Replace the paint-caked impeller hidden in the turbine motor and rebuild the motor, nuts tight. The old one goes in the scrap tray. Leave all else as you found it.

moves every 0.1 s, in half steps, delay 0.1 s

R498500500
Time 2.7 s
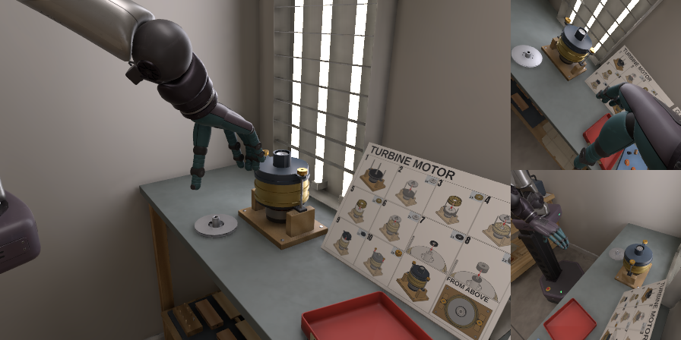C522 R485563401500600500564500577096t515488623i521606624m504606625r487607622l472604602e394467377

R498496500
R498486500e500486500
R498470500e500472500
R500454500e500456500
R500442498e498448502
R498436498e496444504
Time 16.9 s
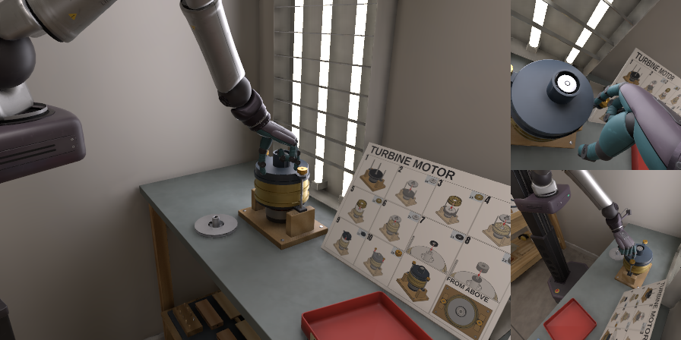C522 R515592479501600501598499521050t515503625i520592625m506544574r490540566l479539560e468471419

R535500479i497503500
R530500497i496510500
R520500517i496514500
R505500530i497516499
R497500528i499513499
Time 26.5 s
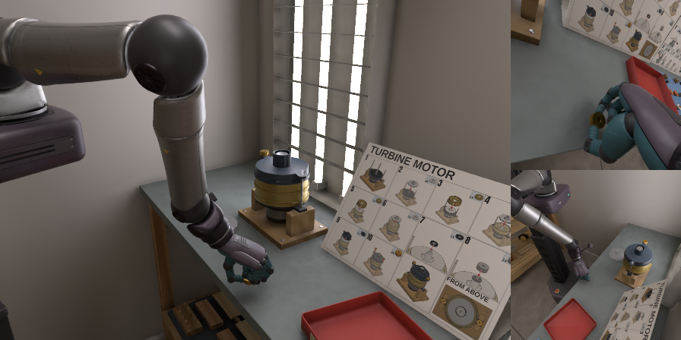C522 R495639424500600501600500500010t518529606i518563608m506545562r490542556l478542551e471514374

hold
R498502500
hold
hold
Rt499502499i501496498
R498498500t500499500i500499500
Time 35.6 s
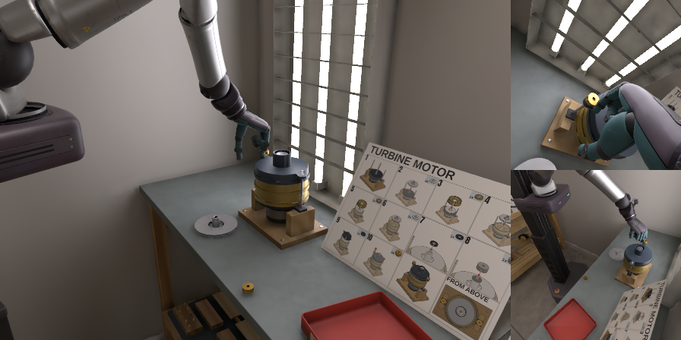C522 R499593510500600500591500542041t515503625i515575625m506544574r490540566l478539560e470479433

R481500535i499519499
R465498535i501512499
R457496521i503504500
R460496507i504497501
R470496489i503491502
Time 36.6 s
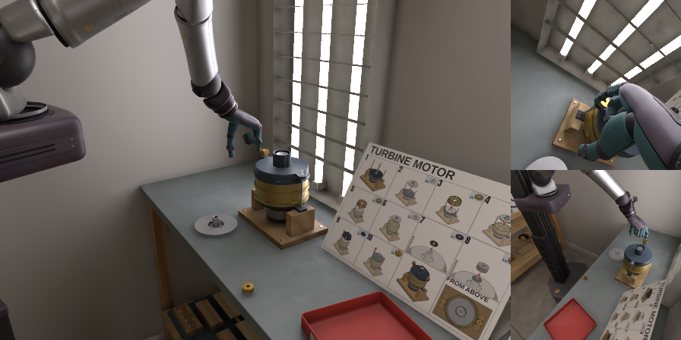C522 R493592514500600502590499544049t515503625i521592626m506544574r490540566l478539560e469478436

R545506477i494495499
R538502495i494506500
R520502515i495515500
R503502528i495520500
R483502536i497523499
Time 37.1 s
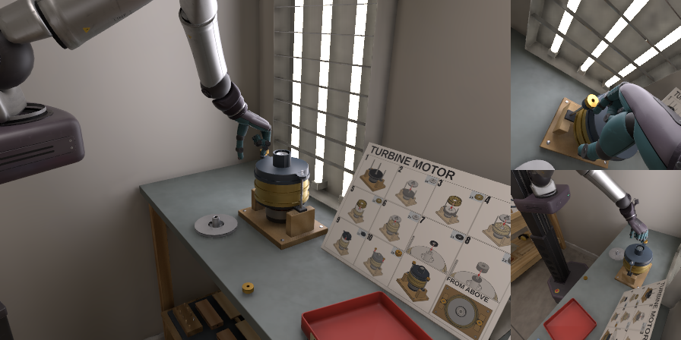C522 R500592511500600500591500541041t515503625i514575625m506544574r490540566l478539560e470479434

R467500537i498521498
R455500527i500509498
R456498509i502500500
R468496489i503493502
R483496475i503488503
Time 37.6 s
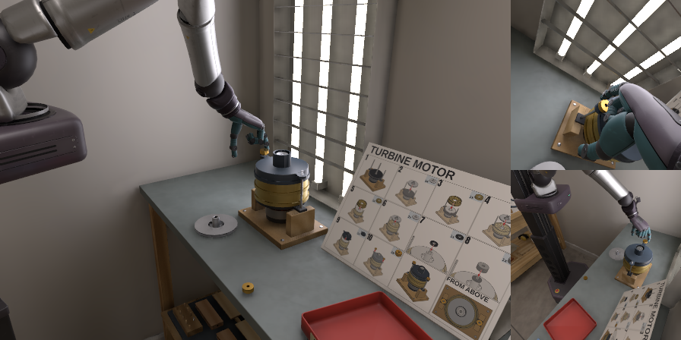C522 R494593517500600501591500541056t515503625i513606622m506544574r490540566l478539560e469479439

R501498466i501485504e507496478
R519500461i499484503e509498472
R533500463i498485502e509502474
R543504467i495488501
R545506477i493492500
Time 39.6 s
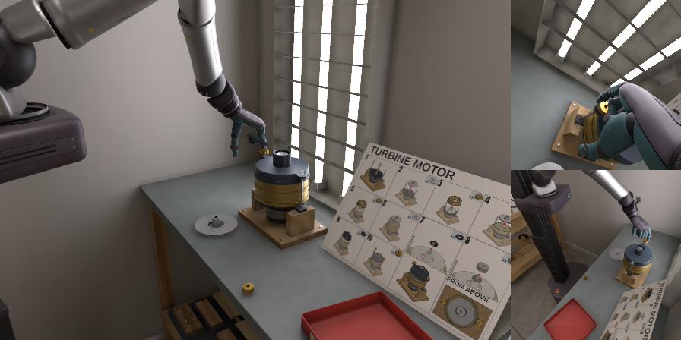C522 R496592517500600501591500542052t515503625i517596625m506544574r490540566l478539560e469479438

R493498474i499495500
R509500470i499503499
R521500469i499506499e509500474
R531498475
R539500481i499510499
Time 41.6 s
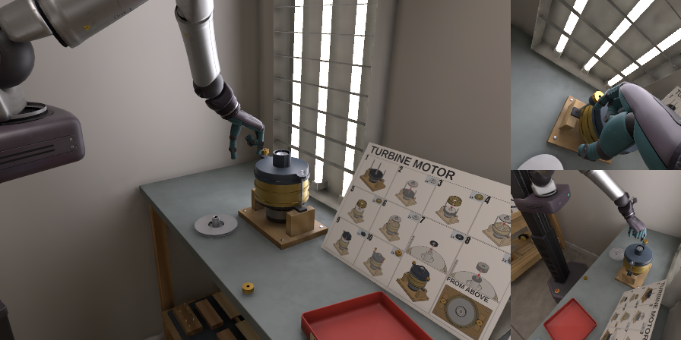C522 R496592511500600500591500542043t515503625i515580625m506544574r490540566l478539560e469477435

R526500513i499514500
R507500524i501510500
R489498528i502505500
R475498527
R465498523i502498500
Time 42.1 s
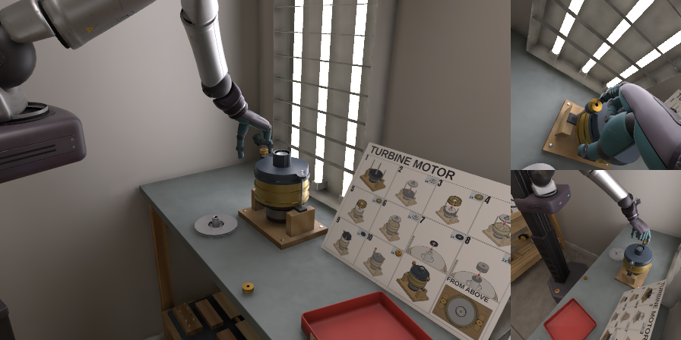C522 R499593514500600500591500541052t515503625i514597624m506544574r490540566l478539560e469479436

R460498513i501494501
R464498499i500491501
R477498483i499490501
R493500474i499492501
R509500468i499496500
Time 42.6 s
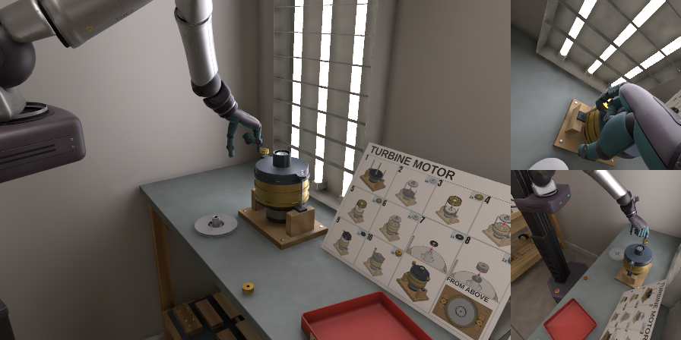C522 R493592516500600500591500542049t515503625i516591625m506544574r490540566l478539560e468478439

R523500467
R533498473i498502500e509502476
R541500481i498506500
R538500495i498510500
R526500511i500513499
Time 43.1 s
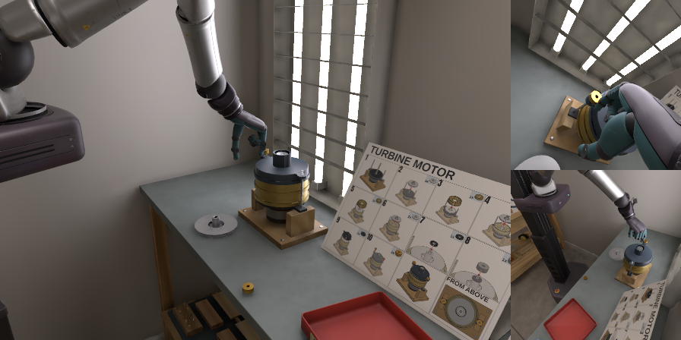C522 R498592510500600500591500541044t515503625i514581626m506544574r490540566l478539560e469478434

R505500524i501510499
R495498530i501506499
R503496528i501502500
R513498522i501498501
R514498512i501496501
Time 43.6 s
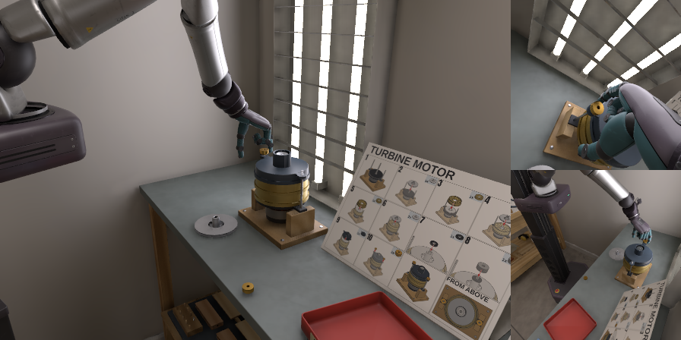C522 R500593515500600500591500542051t515503625i514596624m506544574r490540566l478539560e469479437

Ri500496501
R502498500i500496500
hold
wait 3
R506504500t500502498i500495494
R514510502t501507492i501488482
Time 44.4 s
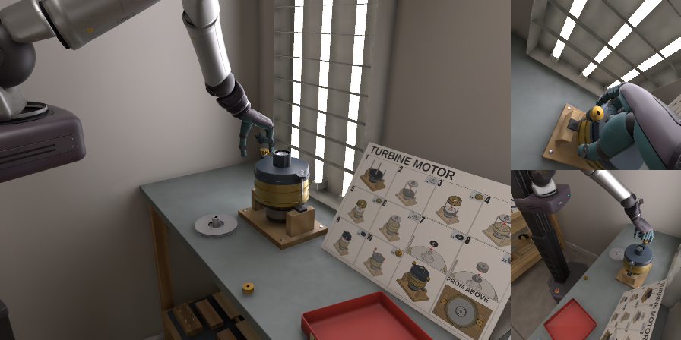C522 R502593517500600500591500542048t515503625i515590625m506544574r490540566l478539560e469480438

R520516505t501511483i501489483
R520520505t501510484i501493489
R520518505t500506490
R516514502t499503496
Rt499501500i500498499
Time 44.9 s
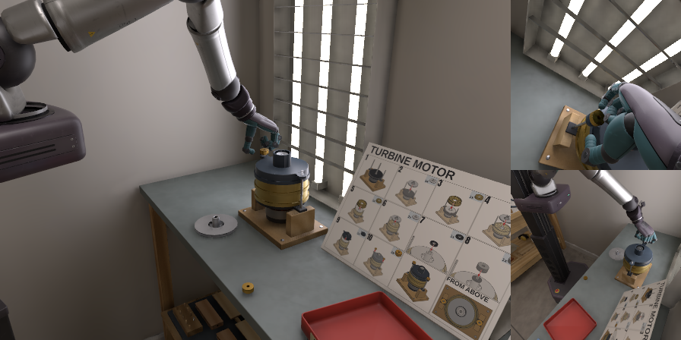C522 R505596518500600500591500542029t516516608i516576608m506544574r490540566l478539560e470484439

R504502500t500502499i500499500
hold
Rt501501499
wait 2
Rt501505500i501495500
hold
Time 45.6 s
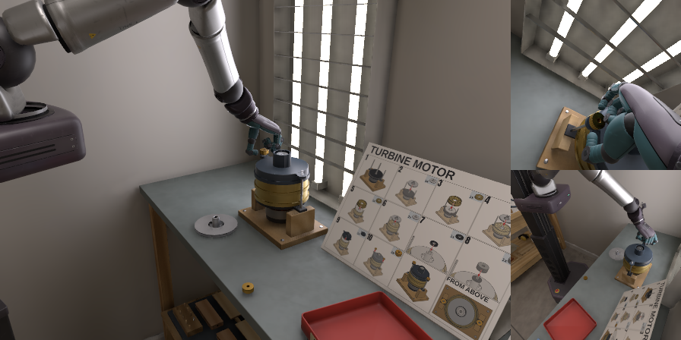C522 R507597518500600500591500542026t516518606i516575608m506544574r490540566l478539560e471485440

Rt500504500i500495500
Ri500495500
Rt500501500i501495500
Rt500496500i501495500
Ri501495500
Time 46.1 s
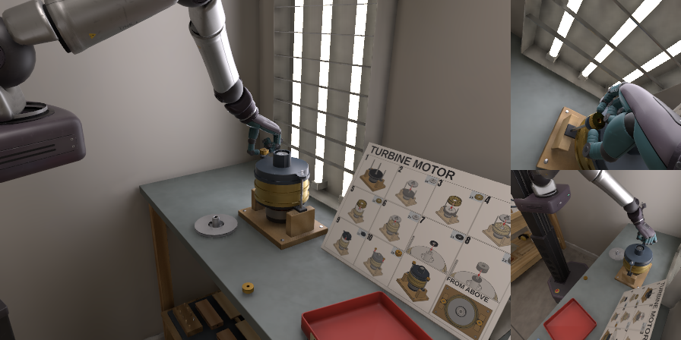C522 R507597518500600500591500542017t517523606i517567608m506544574r490540566l478539560e471485440

Ri500495500
Ri500497500
Rt500503500i500498499r500500499l501500499
Rt500506499i501496497m500500497r500500497l501500498
Rt500507499i501495497l501500497
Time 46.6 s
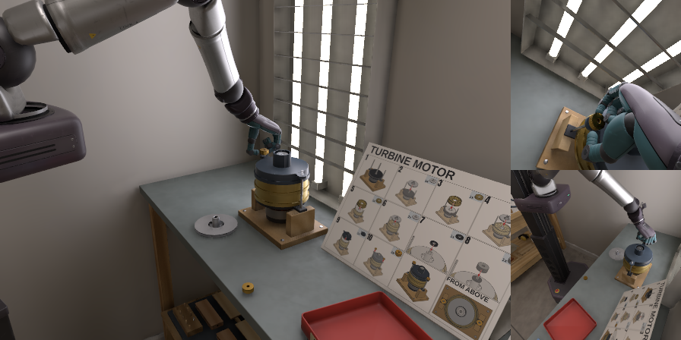C522 R507597518500600500591500542018t517521606i518563608m506544574r490540566l479539559e471485440

Rm500500497r500500497
Rt501505499i501493498m500500497r500500497l501500497
Rt501505499m500500497r500500497
Ri501492498m500500497r500500497l501500498
R498494498500492500500i501492497m500500497r500500497l500500498
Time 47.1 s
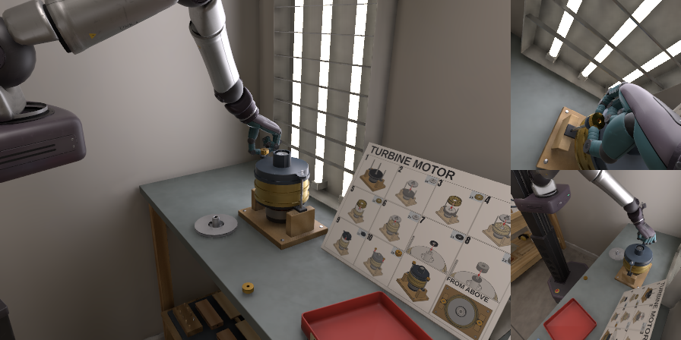C522 R507597518500600500591500542011t518528606i518563608m506544569r490540561l479539555e471485440

R498484498500480500500m500500497l500500498
R496472500500474500500t499502498m500500497r500501497l500501498
R490460502
R470470509500490500500m500501498l500501499e494482494
R443496520500496500500
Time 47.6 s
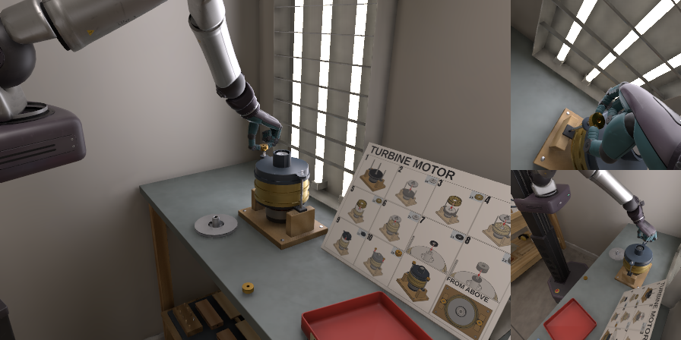C522 R506593518500600500585500552010t518528606i518563609m506544565r490540557l479540552e470482437

R421528532500496500500m500501498r500501499l500501499
R405554537500496500500
R401570539e498552556
R399580539500496500500r499501499l500501499e498566560
R401584537e496572560
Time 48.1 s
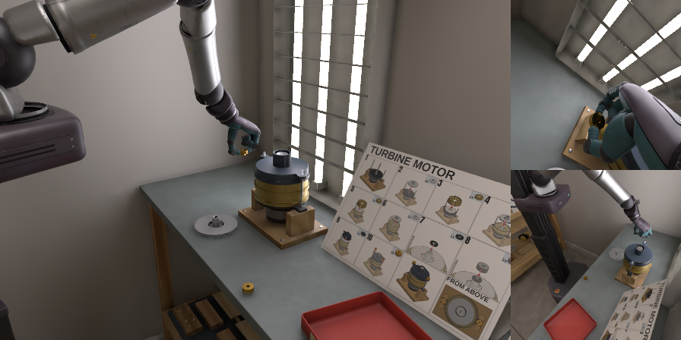C522 R489601525500600500584500554011t517528606i518563608m506545562r490541557l479541551e469485444

R405588535502496500500e492578562
R409592535502496498500e488582562
R413596533500496498500e482588563
R417602531500496500500e478592559
R421606528500496500500e472600559
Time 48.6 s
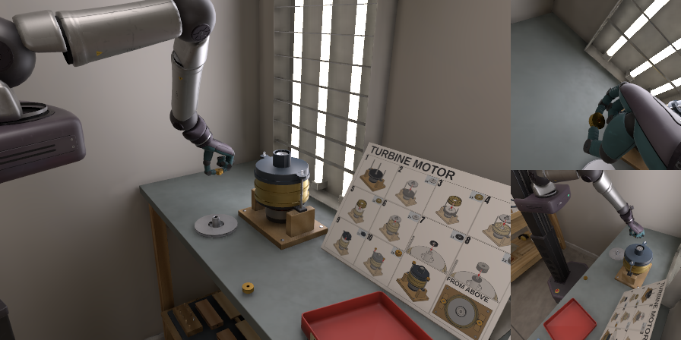C522 R470620533500600500582500557011t517528606i518563608m506545562r490542556l478542551e468501456

R433606524
R449600516500496500500
R468586509
R484564504
R494540500t499502499i502491495r500501500
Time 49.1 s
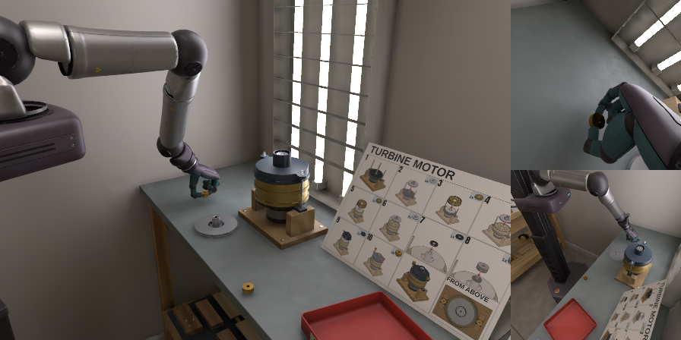C522 R459641538500600500581500559011t517528606i518563608m506545562r490542556l478542551e462520467

hold
hold
hold
Rt499502499i501494497
R500498498t499501500i500498499
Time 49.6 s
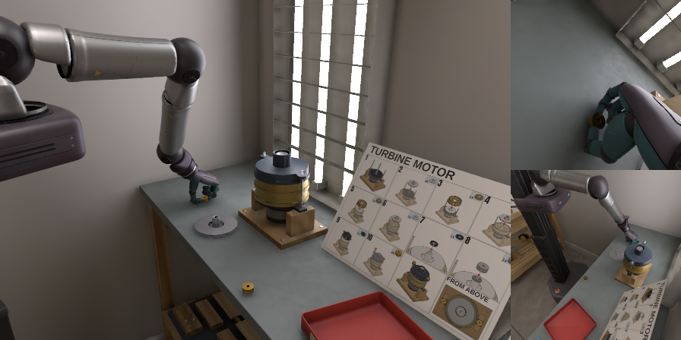C522 R459644538500600500581500559011t517528606i518562608m506545562r490543556l478542551e460524468

Rt500499500i500501500
R500492498t500496501i500503500
R500474498t500494500i500504500e508484492
R502448496t498485504i497518502m500499505r500498504l500498504
R508414492502504500500t497482511i497522511m500499506r500499504l500499503
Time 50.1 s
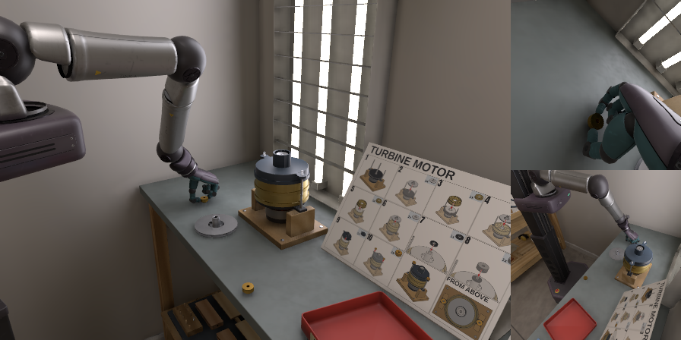C522 R458642538500600500581500559018t517523607i518567608m506545562r490543556l478542551e461523467

R518388487502508498500t498486511i498517511m500501507r500498507l501498506
R533376477500512500500t498494507m500500506e523402465
R545376467500514500500m500500505r500500504l500500503e526402451
R561380458498514500500m500499504r500500502l500500502e526404439
R570386452500512500500t501500500r500500502l500500502e520404435
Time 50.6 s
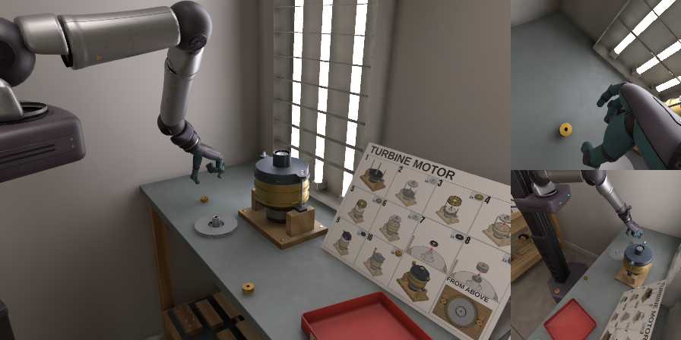C522 R463622535500600501584499554043t514507618i515586620m506544572r490540563l479539557e465506461

R578392448500512500500l501499502e516408430
R582400444500512500500m500500501r500500502e512414426
R588406441500514500500r500500501e508420424
R592412437500514502500e504428424
R598418435498514500500e502434422
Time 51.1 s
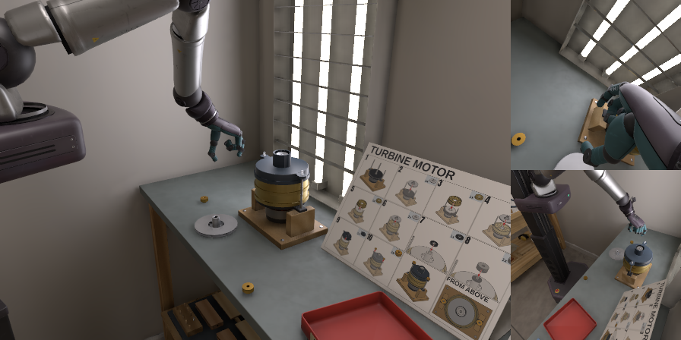C522 R481598523501600501589499545043t515507618i515586620m506544574r490540566l479539559e469487446

R600422433498514500500
R602430431500514500500
R604436431500512500500
R608448427500512500500
R606464429500512500500e504488444
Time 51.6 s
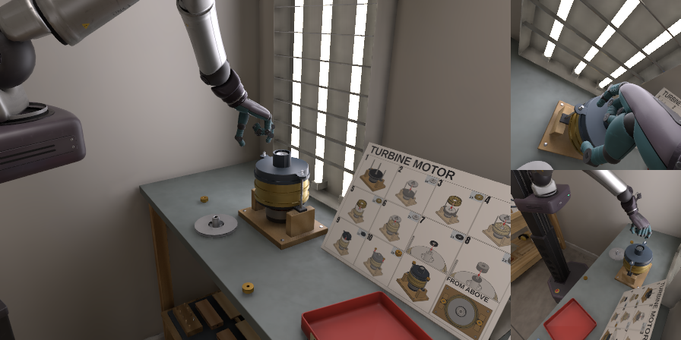C522 R502583510500600500593500536043t515507618i515586620m506544574r490540566l479539559e469475431

R590496439500512500500e513510458
R567526454500510500500
R539554473
R516568487
R504562496
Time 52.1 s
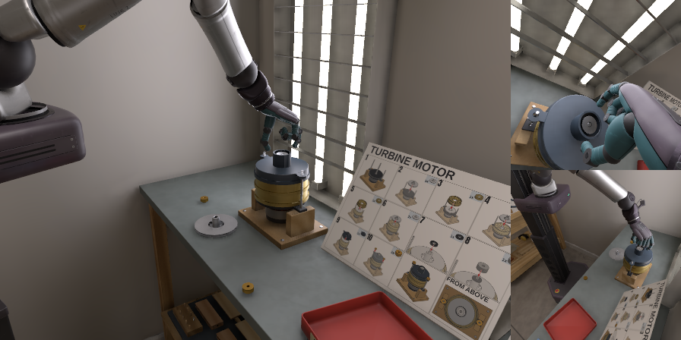C522 R518585500500600500595500530043t515507618i515586620m506544574r490540566l479539559e471476424

R498548498
R498526498
R496512498
hold
hold
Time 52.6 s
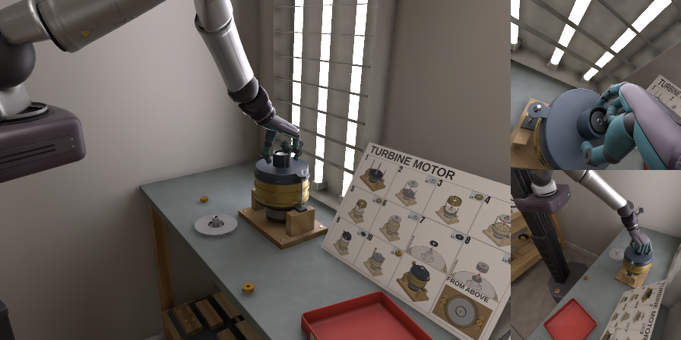C522 R519594499500600500595500530043t515507618i515586620m506544574r490540566l479539559e473482426

Rt500503497i499495493
Rt501505493i500495493
Rt500505492i500496492
Rt501504493i501496493
Rt501504494i501496495
Rt501504496i501495497
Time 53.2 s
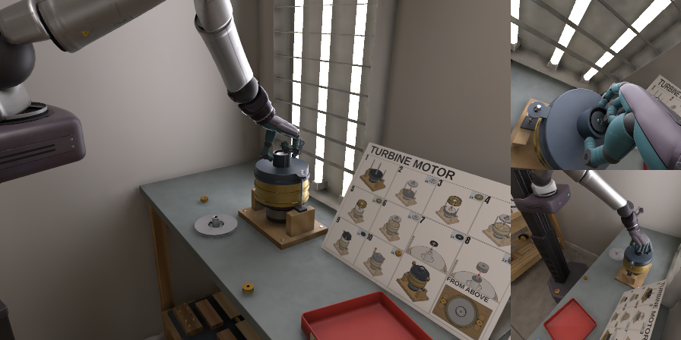C522 R519594499501600500595499530034t515513610i515580610m506544574r490540566l479539559e473482426

Rt500499501i501496499
Ri500495500
Rt500503499i500498499
Rt501509497i501495499m500500498r500500498l500501498
Rt501514495i501491497m500500497r500500497l501500497
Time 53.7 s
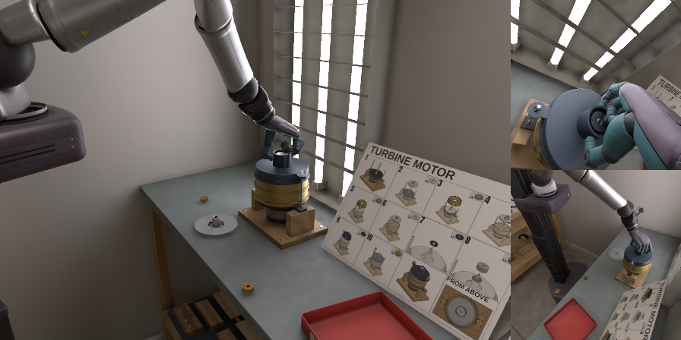C522 R519594499501600500595499530031t516514609i516575608m506544574r490540566l479539559e473482426

Rt501513496
R498498498t501513496i502490497m500500497r500500497l501500497
R498480498m500500497r500500497
R498454498m500500497l500500498
R498416500t500511497m500500497r500500497l500500498e481450479
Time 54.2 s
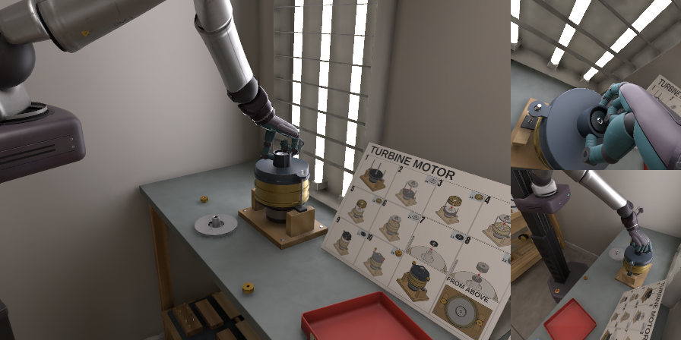C522 R518593499500600500595499530028t517517608i517576608m506544570r490540562l479539555e473482426

R498388502e473436473
R492382510500496500500i501488496m500500497r500501497l500501498
R485394526500494500500
R472424559500488500500m500500497r500501498l500501498
R459452591500484500500
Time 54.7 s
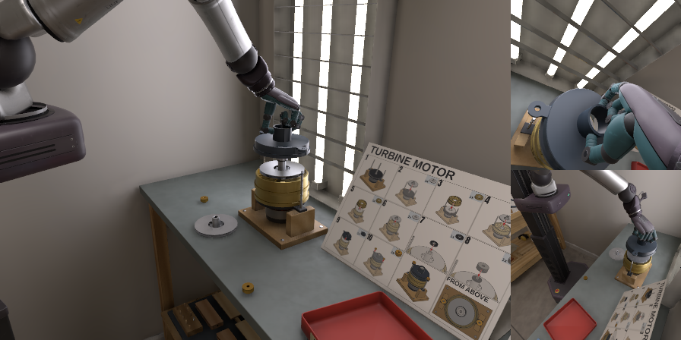C522 R518576500500600500595499530028t516517608i517576608m506544566r490541558l479540553e468470421

R449484612500482500500
R444506620500482500500m500501498r499501499l500501499
R444526620500482500500
R446538618500482500500
R446550614500482500500r500501499
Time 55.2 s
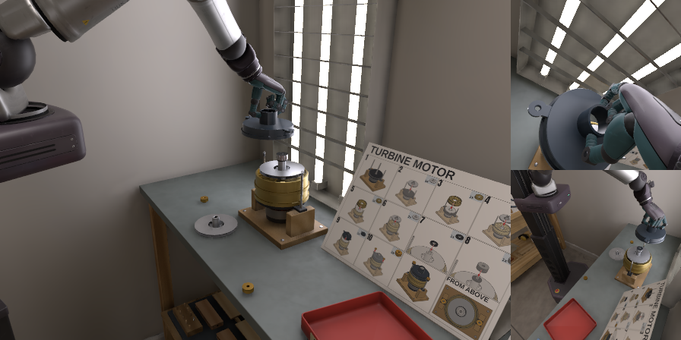C522 R508570523500600500591500542028t516517608i516576608m506545563r490542556l478541551e467472434

R449560610502482500500e499574586
R453574603502480500500e497582582
R457586593502480500500e496590578
R466602573500482498500
R474616553502484498500
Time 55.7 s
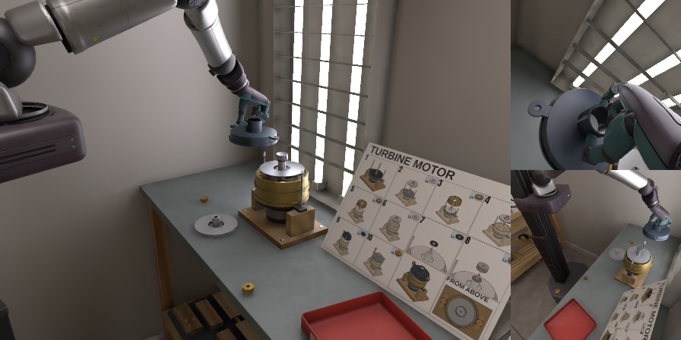C522 R498584546499600500584500554028t516517608i516576608m506546562r490543556l478541551e466487452

R485628530502488498500
R494634512
R496636500
R500634496
R498624496
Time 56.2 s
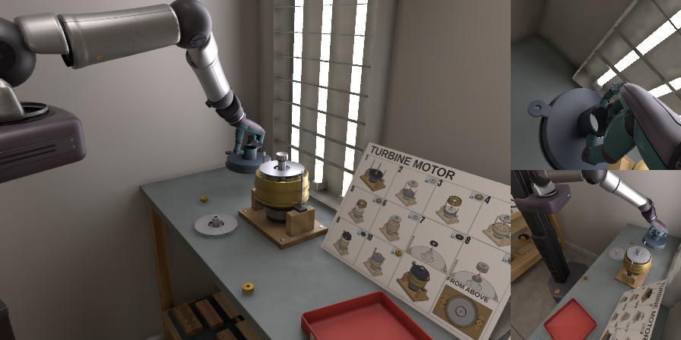C522 R495610553500600500579500561028t516517608i516576608m506546562r490543556l478541551e465507462

R500608496
R500582496
R500556494
R500528496
R500510496500500500500
